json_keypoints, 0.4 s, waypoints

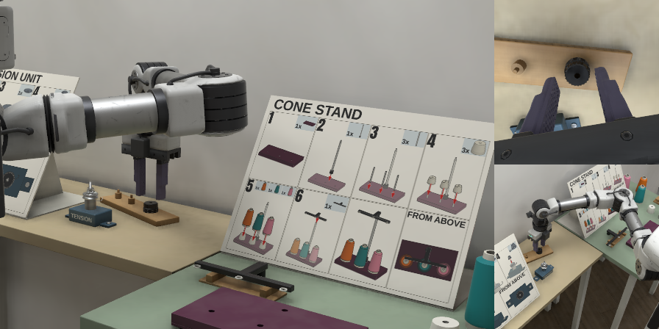R 739 81 53, 1 0 -100, 4 -100 0, 39. Camera -497 -917 479, 83 52 -23, 54 -84 4
{"arm": {"points": [737.9, 80.6, 173.1, 737.7, 110.4, 53.1, 739.8, 51.4, 53.0]}}

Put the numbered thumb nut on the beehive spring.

{"arm": {"points": [737.5, 79.7, 149.5, 737.4, 109.3, 29.5, 739.5, 50.3, 29.5]}}
